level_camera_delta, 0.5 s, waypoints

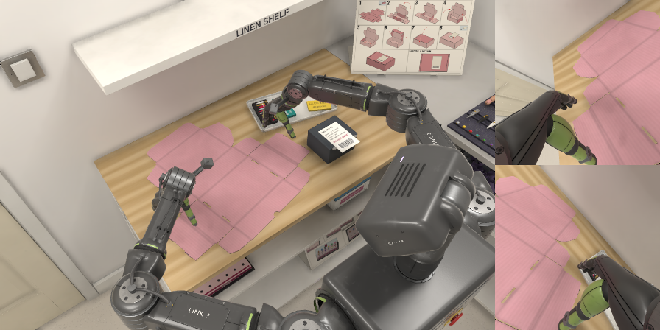R 48 979 967, 13 98 -12, -72 18 67, 96, tips 15 -12 123, 21 106 124, 4 106 125, -13 107 122, -28 104 102. L -245 987 659, 13 98 -12, 72 -18 -67, 96, tips 15 12 123, 21 -106 124, 4 -106 125, -13 -107 122, -28 -104 102. Base. Camera 1846, -4 77 64, 100 6 0

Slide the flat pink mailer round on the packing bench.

R498511508500500500500t500500500r500500500 L500501500500500500500 B500500500
